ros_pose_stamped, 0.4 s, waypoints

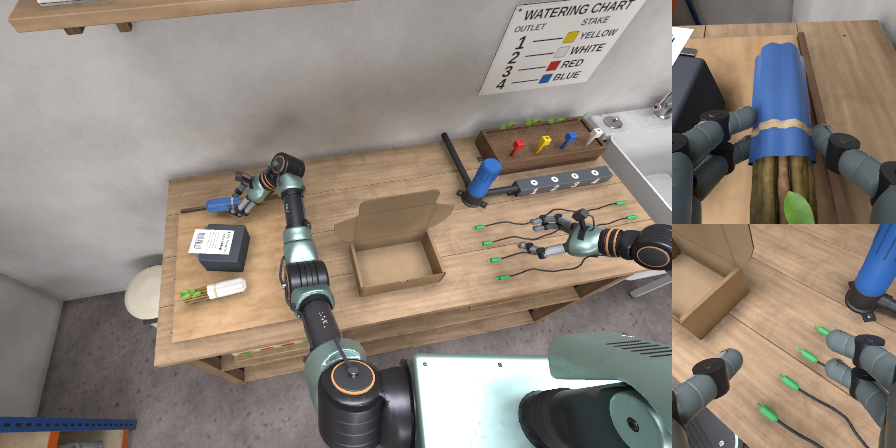R 462 -229 189, 48 57 -67, 77 -64 0, 59, tips 0 -39 145, 12 38 146, -12 38 146. L 623 576 84, -5 76 -64, 100 6 0, 36, tips 0 27 145, 12 -27 147, -12 -25 146. Base. Camera 47 262 922, 52 0 -86, 1 -100 0
right_pose: {position: {x: 0.4625, y: -0.2292, z: 0.1891}, orientation: {x: -0.828, y: -0.386, z: -0.368, w: 0.172}}
right_gripper: {position: 0.0592}
right_thumb: {thumb_x: 0.0000, thumb_y: -0.0387, thumb_z: 0.1454}
right_index: {index_x: 0.0115, index_y: 0.0376, index_z: 0.1464}
right_middle: {middle_x: -0.0115, middle_y: 0.0376, middle_z: 0.1464}
left_pose: {position: {x: 0.6229, y: 0.5759, z: 0.0836}, orientation: {x: -0.620, y: -0.661, z: -0.289, w: 0.307}}
left_gripper: {position: 0.0361}
left_thumb: {thumb_x: 0.0000, thumb_y: 0.0275, thumb_z: 0.1450}
left_index: {index_x: 0.0115, index_y: -0.0266, index_z: 0.1466}
left_middle: {middle_x: -0.0115, middle_y: -0.0249, middle_z: 0.1462}
base: {forward: 0.0000, left: 0.0000, turn_left: 0.000}

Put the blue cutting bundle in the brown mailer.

right_pose: {position: {x: 0.4626, y: -0.2285, z: 0.2258}, orientation: {x: -0.828, y: -0.385, z: -0.369, w: 0.173}}
right_gripper: {position: 0.0597}
right_thumb: {thumb_x: 0.0000, thumb_y: -0.0390, thumb_z: 0.1455}
right_index: {index_x: 0.0115, index_y: 0.0380, index_z: 0.1464}
right_middle: {middle_x: -0.0115, middle_y: 0.0380, middle_z: 0.1464}
left_pose: {position: {x: 0.6235, y: 0.5762, z: 0.1208}, orientation: {x: -0.620, y: -0.662, z: -0.289, w: 0.308}}
left_gripper: {position: 0.0210}
left_thumb: {thumb_x: 0.0000, thumb_y: 0.0140, thumb_z: 0.1410}
left_index: {index_x: 0.0115, index_y: -0.0115, index_z: 0.1426}
left_middle: {middle_x: -0.0115, middle_y: -0.0158, middle_z: 0.1444}
base: {forward: -0.0001, left: 0.0001, turn_left: 0.000}
